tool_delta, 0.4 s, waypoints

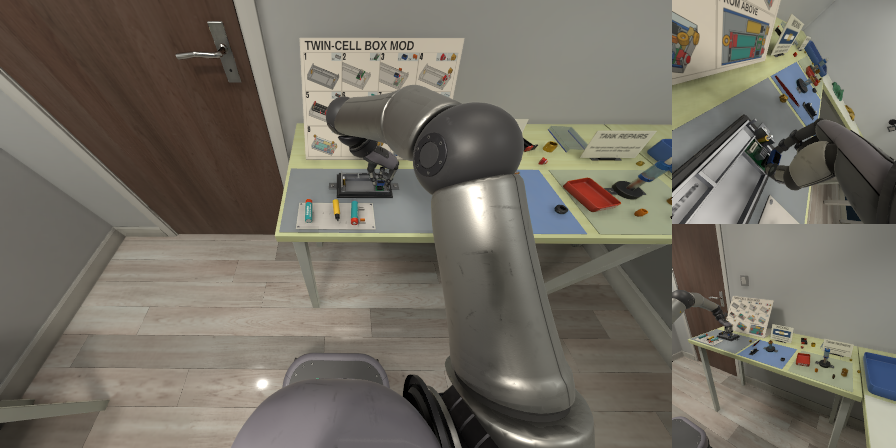R 117 414 427, 3 100 -8, 100 -3 -6, 6, tips 13 26 104, 17 52 106, 6 38 53, -8 36 47. Base. Camera 455, 0 82 58, 100 0 0

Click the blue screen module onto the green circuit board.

R498500504492497506494t503517494i499482493m500499501r500500500 B500500500
